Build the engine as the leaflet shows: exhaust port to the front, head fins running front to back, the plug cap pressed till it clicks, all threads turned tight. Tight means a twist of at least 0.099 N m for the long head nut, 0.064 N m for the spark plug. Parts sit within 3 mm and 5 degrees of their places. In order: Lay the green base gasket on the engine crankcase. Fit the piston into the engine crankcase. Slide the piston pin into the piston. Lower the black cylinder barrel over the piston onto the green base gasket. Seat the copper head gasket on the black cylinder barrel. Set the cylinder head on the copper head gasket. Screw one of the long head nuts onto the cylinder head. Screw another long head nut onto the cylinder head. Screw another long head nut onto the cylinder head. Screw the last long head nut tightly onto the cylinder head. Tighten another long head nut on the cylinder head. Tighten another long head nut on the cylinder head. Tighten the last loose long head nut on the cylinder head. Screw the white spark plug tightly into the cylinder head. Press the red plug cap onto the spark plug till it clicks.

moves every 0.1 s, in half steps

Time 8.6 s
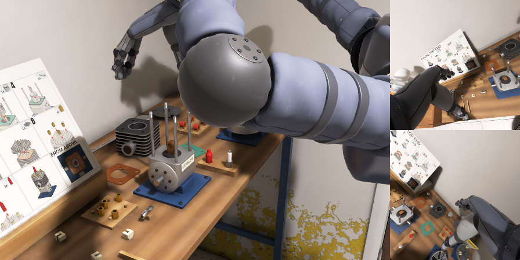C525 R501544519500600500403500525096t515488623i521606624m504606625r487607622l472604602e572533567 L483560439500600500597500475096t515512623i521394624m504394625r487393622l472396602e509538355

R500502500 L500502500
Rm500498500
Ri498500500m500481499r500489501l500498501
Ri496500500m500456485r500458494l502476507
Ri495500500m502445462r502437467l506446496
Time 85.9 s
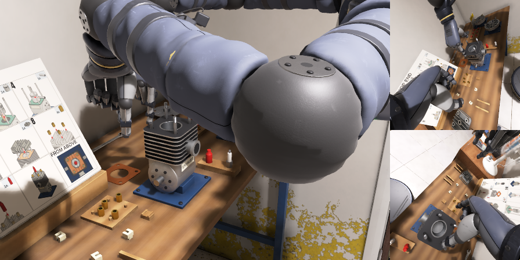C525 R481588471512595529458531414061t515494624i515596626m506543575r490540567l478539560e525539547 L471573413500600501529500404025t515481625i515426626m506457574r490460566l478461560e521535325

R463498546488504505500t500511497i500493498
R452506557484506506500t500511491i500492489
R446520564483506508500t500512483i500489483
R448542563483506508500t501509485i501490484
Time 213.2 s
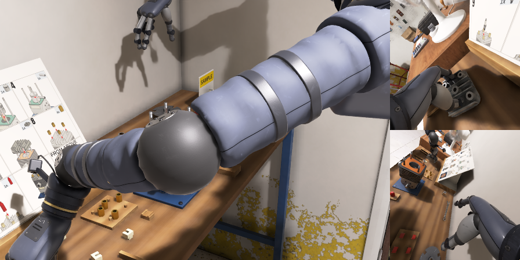C525 R472573560500600500432500427096t515488623i524604625m507606625r490540566l479539559e565520579 L432640390499600500559501581036t515479624i524427626m506427626r490460566l478461560e497559357

Lt500496500i500499500m500499500
Lt500496500
Lt500496500
Lt500496500
Lt500496499i500503499m500503499
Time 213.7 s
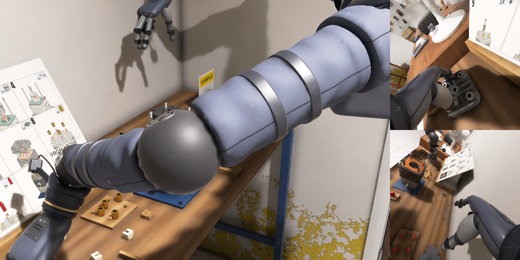C525 R472573560500600500432500427096t515488623i524604625m507606625r490540566l479539559e565520579 L432640391500600500559501581032t515474624i524427625m506427625r490460566l478461559e497559358

Lt501483495i499510498m500509497r500500498l501499498
Lt503470489i498516496m500515495r500500497
Lt504465485i498518495m500517494r500500497l501499497
Lt504466486r500500497
Li498518495m499517494r500500497l500500498
Lr500500497l500500498
Lr500500497l500500498
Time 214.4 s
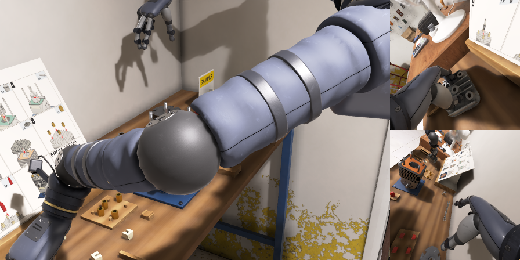C525 R472573560500600500432500427096t515488623i524604625m507606625r490540566l479539559e565520579 L432640391499600500559501581029t515472624i523428625m506428625r490460561l479460555e497559358

hold
L500500500r500499497l500499498
L500498500e497488497
L500492500
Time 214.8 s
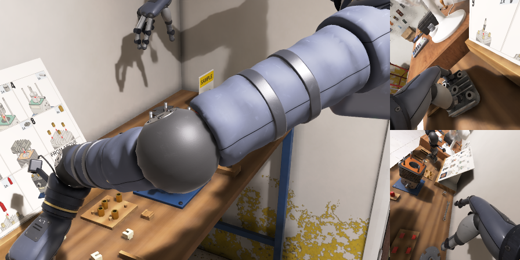C525 R472574560500600500432500427096t515488623i524604625m507606625r490540566l479539559e565520579 L432640391500600500559501581029t515472624i523428625m506428625r490459557l478459553e497559358

L500480500r500499499l500499498
L503468503500504500500
L506454510500508500500
L510448517500516500500r499499499
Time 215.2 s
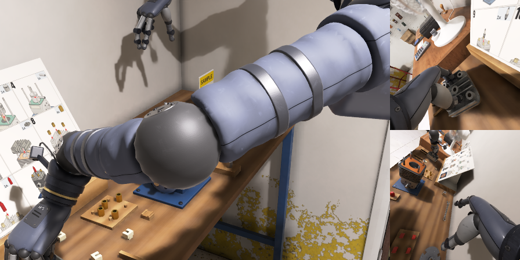C525 R472573560500600500432500427096t515488623i524604625m507606625r490540566l479539559e565520579 L433632392499600500562501578029t515472624i523428625m506428625r490458557l478458551e497556355

L514446524500524500500
L521448530500530500500
L522452535500534500500e506468477
L523458537500536500500e505470481
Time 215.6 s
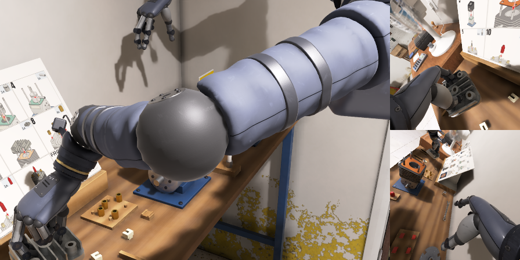C525 R472573560500600500432500427096t515488623i524604625m507606625r490540566l479539559e565520579 L437622399499600500579501562029t515472624i523428625m506428625r490458556l478458551e499550350

L525462540500538500500e508474479
L525466538500538500500e507478483
L525468538500538500500t502466485i499518495r500499500
L523468537500538500500
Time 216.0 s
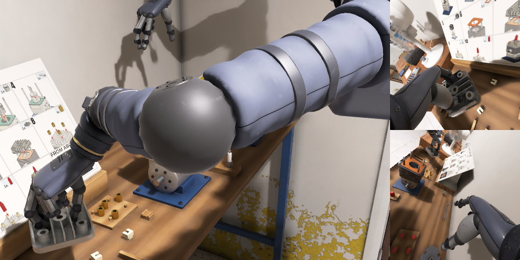C525 R472574560500600500432500427096t515488623i524604625m507606625r490540566l479539559e565520579 L442615407499600500593501537029t515472624i523428625m506428625r490457556l478458551e500546346

L523468539500538500500
L523466539500538500500
L525468538500536500500
L525468538500536500500
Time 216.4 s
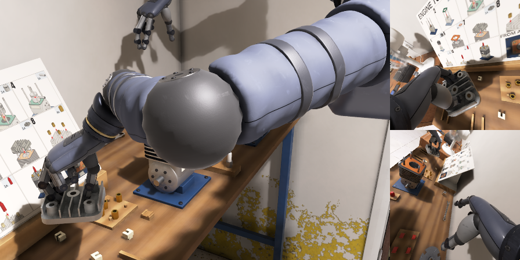C525 R472573560500600500432500427096t515488623i524604625m507606625r490540566l479539559e565520579 L447608415499600499599501510029t514472624i524428625m506428625r490457556l478458551e501543344

L525468540501538498500
L523466537501538498500e502474494
L523466537502538501500
L525468538502538501500
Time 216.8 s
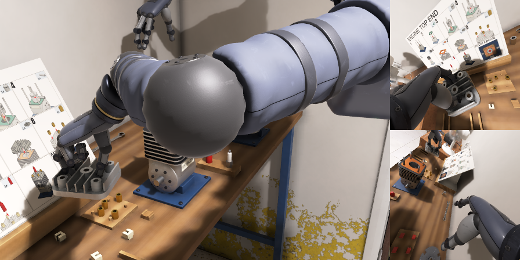C525 R472573560500600500432500427096t515488623i524604625m507606625r490540566l479539559e565520579 L452601424499600500598501481029t514472624i524428625m506428625r490457556l478458551e502539343

L525468538500536500500t504467486
L525466538500536500500
L525466540500538500500
L523468539500538500500
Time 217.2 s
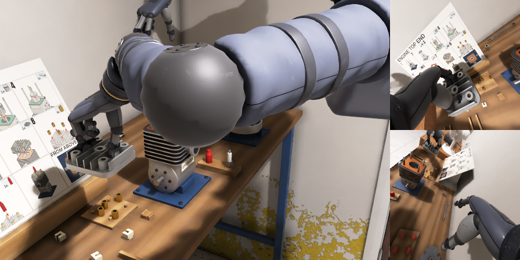C525 R472573560500600500432500427096t515488623i524604625m507606625r490540566l479539559e565520579 L457594432500600500589500455029t515472624i524428625m506428625r490457556l478458551e502537343

L523468539502538501500
L525468538502538501500e494476507
L525468538500538500500
L525466538500536500500
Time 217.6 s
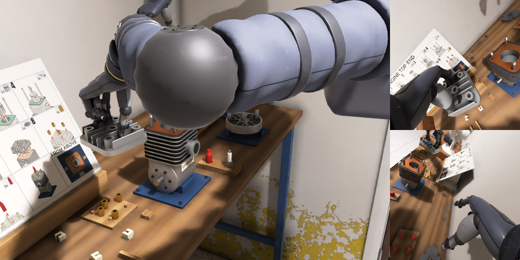C525 R472573560500600500432500427096t515488623i524604625m507606625r490540566l479539559e565520579 L462587440499600500573501431029t515472624i524428625m506428625r490457556l478458551e500533345

L523466537500536500500
L523470537500538500500
L523474537502538501500
L525480540502538499500
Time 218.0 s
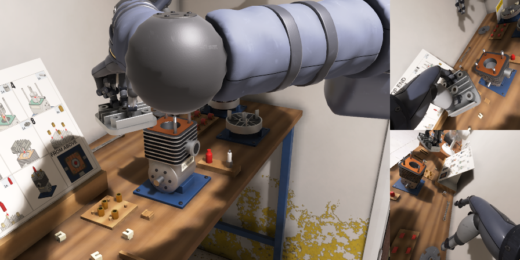C525 R472573560500600500432500427096t515488623i524604625m507606625r490540566l479539559e565520579 L467581448499600501551501414029t515472624i524428625m506428625r490457556l478458551e498531348

L525486538500536500500
L525492538500536500500
L523496537500538500500e484494529
L523500537500538500500e483494531
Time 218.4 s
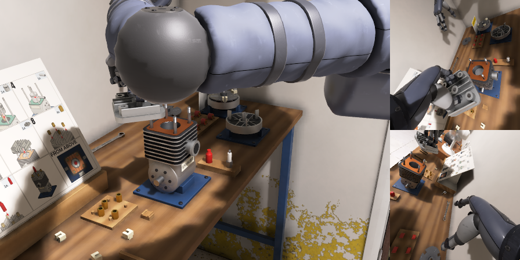C525 R472574560500600500432500427096t515488623i524604625m507606625r490540566l479539559e565520579 L472579457500600501525501403029t515472624i524428625m506428625r490457556l478458551e494530354

L523500537500538500500
L525498538502538501500
L525500538502538501500
L525504538500536500500
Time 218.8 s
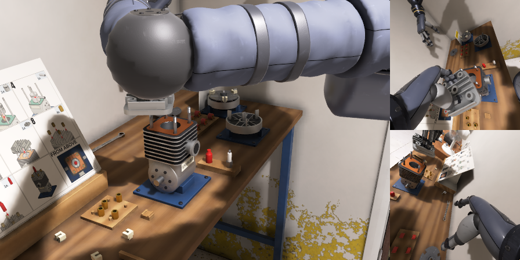C525 R472573560500600500432500427096t515488623i524604625m507606625r490540566l479539559e565521579 L477580465500600501496501400029t515472624i524428625m506428625r490457556l478458551e491532362

L523504539500536500500
L525508538500538500500
L525512538500538500500
L524514535500536500500
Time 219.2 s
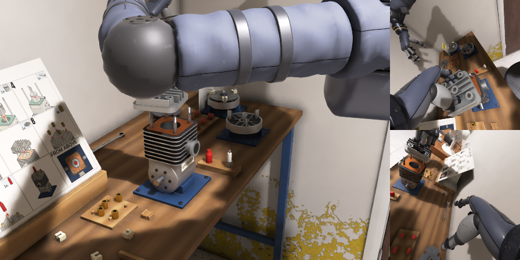C525 R472573560500600500432500427096t515488623i524604625m507606625r490540566l479539559e565521579 L483582473501600501469501405029t515472624i524428625m506428625r490457556l478458551e487536372

L521514530502530501500e490510545
L516510525502524501500e493500533
L510508515500516500500
L506504508500510500500
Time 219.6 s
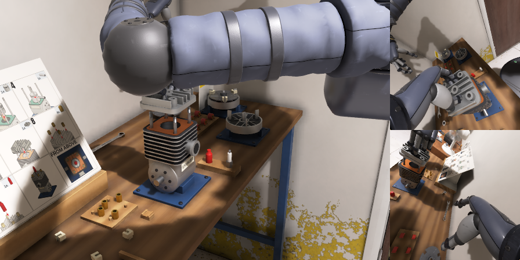C525 R472574560500600500432500427096t515488623i524604625m507606625r490540566l479539559e565521579 L485584478501600501454501411029t515472624i524428625m506428625r490457556l478458551e485538380

hold
hold
L500498500t505467486
hold
hold
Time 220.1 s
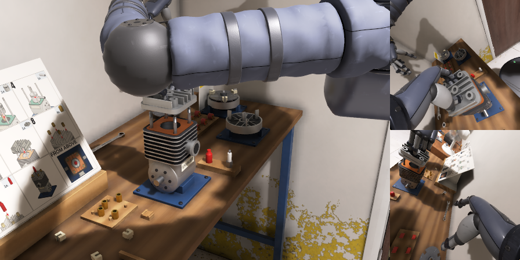C525 R472573560500600500432500427096t515488623i524604625m507606625r490540566l479539559e565521579 L486584478501600501453501412029t516472624i524428625m506428625r490457556l478458551e485538381

hold
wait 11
L502502499
L502504499499500502500
L502510499
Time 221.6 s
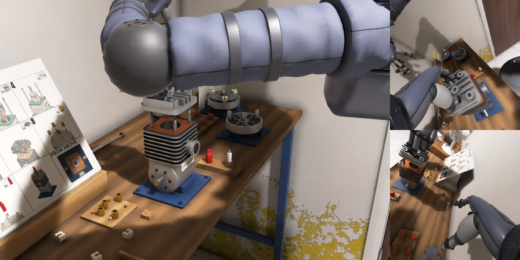C525 R472573560500600500432500427096t515488623i524604625m507606625r490540566l479539559e565521579 L486585478500600501453501412029t516472624i524428625m506428625r490457556l478458551e485538380

L502512499501502502500
L504516499
L502518499
L502520499
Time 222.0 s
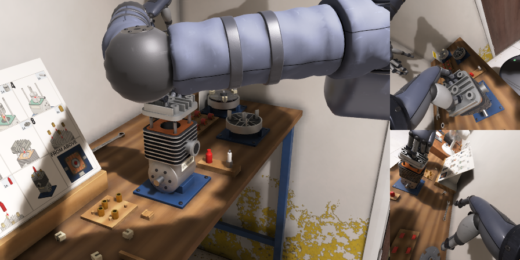C525 R472573560500600500432500427096t515488623i524604625m507606625r490540566l479539559e565521579 L486589478499600501452501412029t516472624i524428625m506428625r490457556l478458551e486540380

L501518498
L500518500
L500522500
L502524501
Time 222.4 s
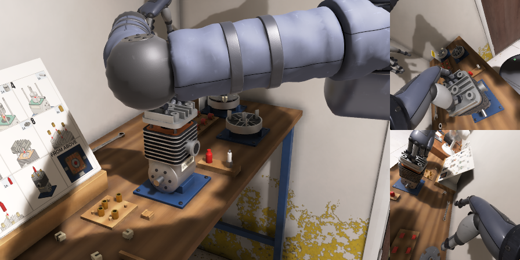C525 R472573560500600500432500427096t515488623i524604625m507606625r490540566l479539559e565521579 L486593478499600501452501412029t516472624i524428625m506428625r490457556l478458551e486543380

L502522499t503467486
L501518498
L500514500
L500508500
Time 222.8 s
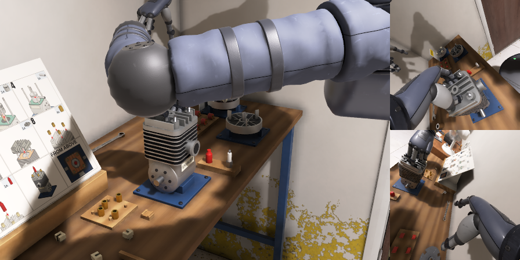C525 R472573560500600500432500427096t515488623i524604625m507606625r490540566l479539559e565521579 L486597478499600501452501412029t516472624i524428625m506428625r490457556l478458551e486545380

L502504501
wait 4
L500502500t501482494i499509498m500509497
Lt499500500i500501500m500501500
Lt500501500i500498500m500499500
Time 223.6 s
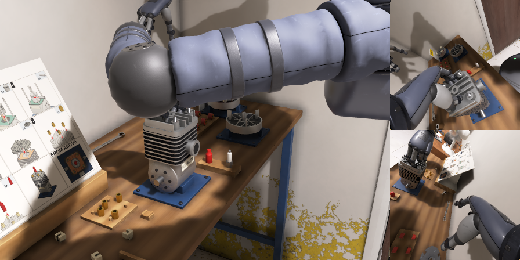C525 R472573560500600500432500427096t515488623i524604625m507606625r490540566l479539559e565521579 L486598478499600501452501412031t515473624i524428625m506428625r490457556l478458551e486545380

Lt500502500i500497500m500497500
Lt500502500i500496500m500496500
Lt500511500i500492500m500492500r500501502l500501501
Lt500512500i500494500m500494500r500500504l501503503
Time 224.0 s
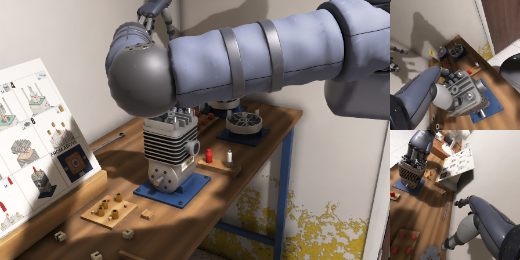C525 R472573560500600500432500427096t515488623i524604625m507606625r490540566l479539559e565521579 L486598478499600501452501412040t515478624i524422625m506424625r490457556l478458551e486545380

Lt500508500i500498500m500494500r500501504l500501504
Lm501494500r500503504l500501503
Lr500503504l500499504
L502500501t500503500m501493501r500502504l501501504
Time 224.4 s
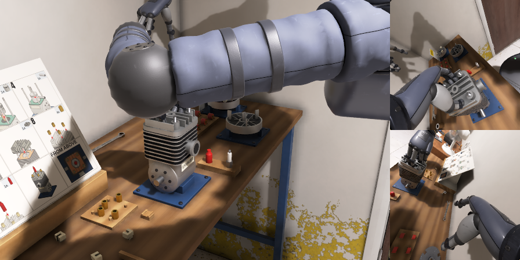C525 R472573560500600500432500427096t515488623i524604625m507606625r490540566l479539559e565521579 L486598478499600502452501412048t515484624i524420625m506422625r490460562l478460555e486545380

L502496501r500500502l501501504
L502486501m500493501r500500502
L500474500t500502500e497476503
L500462500t500501500m500503500r500499501e497466497
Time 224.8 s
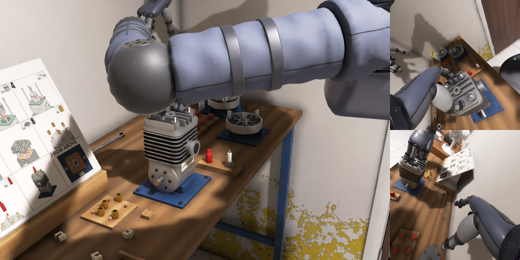C525 R472573560500600500432500427096t515488623i524604625m507606625r490540566l479539559e565520579 L486594478499600502452501412054t515487624i524420625m506414626r490461565l479461559e486543380

L501460498t500499500m500506500r500499501e497468497
L501464498e498480501
L500472500
L500486500
